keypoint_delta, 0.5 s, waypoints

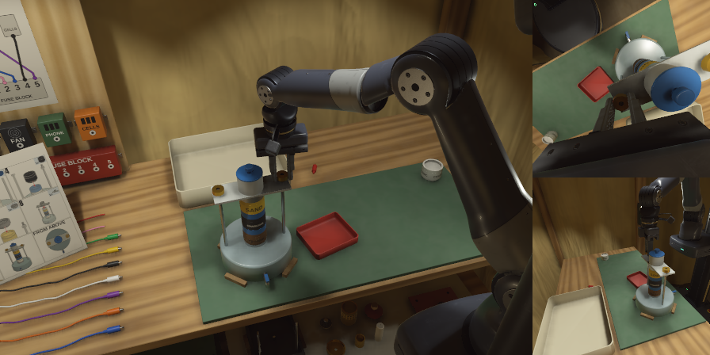R 2 699 850, 0 100 0, -99 0 -10, 25. Base. Camera 1761, -3 64 77, 100 5 0

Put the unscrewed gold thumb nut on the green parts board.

R500497501489501516512501481
